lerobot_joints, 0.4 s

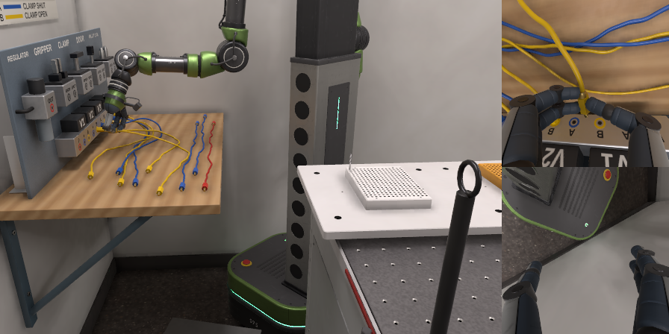R joints 1 -30 44 -22 -29 -10, 5 -217 624, 37 16 -92, 78 48 40, 126, tips 0 -75 146, 12 74 147, -12 74 147. L joints 56 -2 96 -29 -72 -102, 303 593 928, 24 4 -97, -56 82 -10, 5, tips 0 9 126, 12 -13 131, -12 -12 132. Torso joints 799. Base. Camera -998 1221 1346, 67 -65 -37, -70 -71 -1
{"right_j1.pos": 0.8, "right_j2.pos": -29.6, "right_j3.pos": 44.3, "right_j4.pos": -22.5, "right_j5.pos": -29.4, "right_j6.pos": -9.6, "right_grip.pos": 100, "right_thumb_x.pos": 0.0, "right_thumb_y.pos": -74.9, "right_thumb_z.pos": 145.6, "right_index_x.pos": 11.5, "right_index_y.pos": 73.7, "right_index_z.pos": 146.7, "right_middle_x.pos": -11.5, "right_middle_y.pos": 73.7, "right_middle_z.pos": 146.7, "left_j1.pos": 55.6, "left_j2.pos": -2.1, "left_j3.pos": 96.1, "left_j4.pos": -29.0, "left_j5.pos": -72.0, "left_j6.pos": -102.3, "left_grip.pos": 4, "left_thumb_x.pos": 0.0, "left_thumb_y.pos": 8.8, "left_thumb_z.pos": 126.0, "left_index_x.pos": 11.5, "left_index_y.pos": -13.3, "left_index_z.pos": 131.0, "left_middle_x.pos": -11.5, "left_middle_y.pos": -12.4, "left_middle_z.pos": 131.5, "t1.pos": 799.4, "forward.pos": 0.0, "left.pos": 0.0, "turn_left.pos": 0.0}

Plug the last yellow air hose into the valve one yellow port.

{"right_j1.pos": 0.7, "right_j2.pos": -29.6, "right_j3.pos": 44.2, "right_j4.pos": -22.5, "right_j5.pos": -29.4, "right_j6.pos": -9.5, "right_grip.pos": 100, "right_thumb_x.pos": 0.0, "right_thumb_y.pos": -74.8, "right_thumb_z.pos": 145.6, "right_index_x.pos": 11.5, "right_index_y.pos": 73.6, "right_index_z.pos": 146.8, "right_middle_x.pos": -11.5, "right_middle_y.pos": 73.6, "right_middle_z.pos": 146.8, "left_j1.pos": 56.8, "left_j2.pos": 3.8, "left_j3.pos": 86.3, "left_j4.pos": -30.3, "left_j5.pos": -68.8, "left_j6.pos": -99.6, "left_grip.pos": 0, "left_thumb_x.pos": 0.0, "left_thumb_y.pos": -7.0, "left_thumb_z.pos": 114.1, "left_index_x.pos": 11.5, "left_index_y.pos": 3.6, "left_index_z.pos": 120.8, "left_middle_x.pos": -11.5, "left_middle_y.pos": 4.7, "left_middle_z.pos": 120.5, "t1.pos": 799.4, "forward.pos": 0.0, "left.pos": 0.0, "turn_left.pos": 0.0}
